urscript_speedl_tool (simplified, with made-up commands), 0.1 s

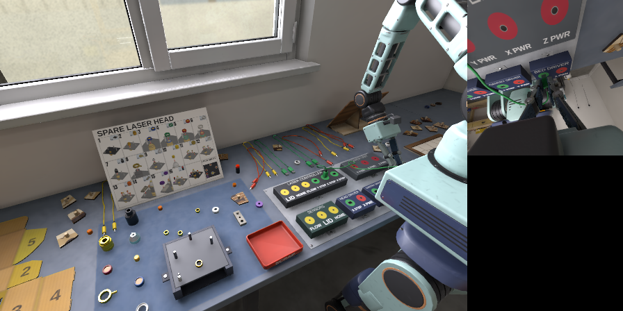R 555 523 631, 29 71 -64, 92 -1 40, 13. Base. Camera 587, -2 57 82, 100 4 0

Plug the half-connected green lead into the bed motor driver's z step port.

speedl(in_tool([0.013, -0.005, 0.011, 0.00, 0.00, 0.00]), a=5)
rq_move(255)
set_base([0.000, 0.000, 0.00])
